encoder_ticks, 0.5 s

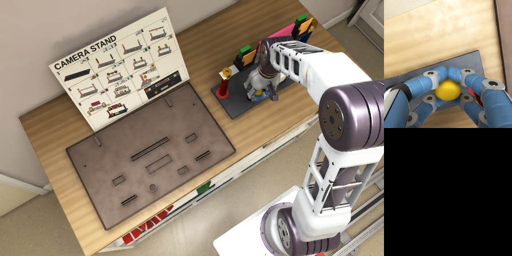R joints 23 17 119 1 44 -97, 697 -176 138, 1 1 -100, 29 96 1, 0, tips 19 -7 146, 18 6 145, -18 6 145, -18 -6 145. Torso joints 420. Camera 418 272 1097, 29 -19 -94, -54 -84 0
2311,2247,3398,2061,2547,944,0,19,-7,146,18,6,145,-18,6,145,-18,-6,145,420

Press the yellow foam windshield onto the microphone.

2324,2310,3330,2054,2552,920,0,18,-8,146,18,7,145,-18,7,146,-18,-6,146,420
